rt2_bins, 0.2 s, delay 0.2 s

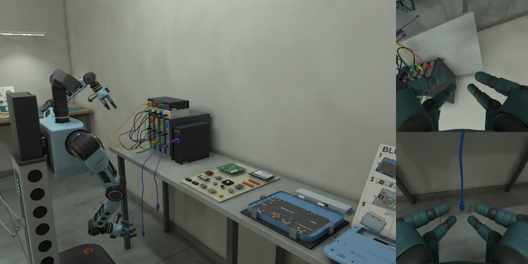R 340 -69 392, 92 -15 -37, -16 -99 0, 36, tips 19 -26 111, 19 26 111, -19 18 131, -19 -18 131. L 434 336 1015, 49 -18 -85, 34 94 0, 37, tips 19 27 111, 19 -26 111, -19 -18 131, -19 18 131. Base. Camera -317 -1495 1324, 60 77 -24, 79 -62 -1

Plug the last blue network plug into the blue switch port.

0 140 126 129 128 128 128 172 128 128 128 128 128 128 128 128 128 128 128 128 128 128 128 128 128 128 170 128 128 128 128 128 128 128 128 128 128 128 128 128 128 128
